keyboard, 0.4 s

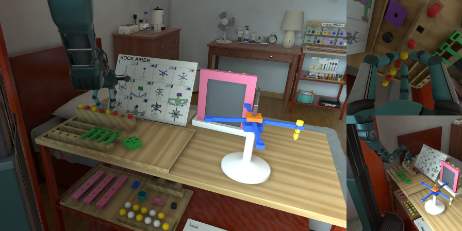R -275 459 1078, 0 100 0, -36 0 -93, 31, tips 0 -23 152, 21 12 153, -21 12 152. Base. Camera 1340, 1 42 91, 100 -3 0

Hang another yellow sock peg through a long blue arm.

> a2 f1 w1
